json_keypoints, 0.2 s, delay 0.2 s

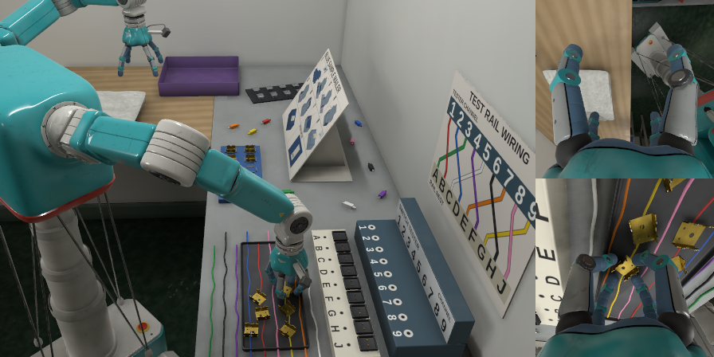R 235 -682 21, 0 0 -100, -32 95 0, 32, tips 0 -23 123, 22 0 123, 0 23 123, -22 0 123. L 410 87 276, 0 0 -100, 0 -100 0, 126, tips 0 73 123, 73 0 123, 0 -73 123, -73 0 123. Base. Camera -362 -1168 870, 60 55 -58, 69 -73 2
{"right": {"points": [234.6, -682.6, 140.6, 243.2, -707.2, 20.6, 226.6, -657.7, 20.6], "thumb": [0.0, -22.8, 123.5], "index": [22.1, 0.0, 122.9], "middle": [0.0, 22.7, 123.3], "ring": [-22.0, 0.0, 122.9]}, "left": {"points": [410.2, 87.4, 395.9, 410.0, 14.4, 275.9, 409.9, 160.5, 275.9], "thumb": [0.0, 72.7, 123.1], "index": [72.8, 0.0, 123.1], "middle": [0.0, -72.8, 123.1], "ring": [-72.8, 0.0, 123.1]}, "base": [0.0, 0.0, 0.000]}

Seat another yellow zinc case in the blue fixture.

{"right": {"points": [234.3, -682.4, 140.6, 240.8, -700.8, 20.6, 228.4, -664.0, 20.6], "thumb": [0.0, -15.4, 123.5], "index": [16.5, 0.0, 123.0], "middle": [0.0, 15.9, 123.4], "ring": [-16.5, 0.0, 123.0]}, "left": {"points": [410.1, 87.5, 395.9, 410.0, 14.5, 275.9, 409.9, 160.6, 275.9]}, "base": [0.0, -0.1, 0.000]}
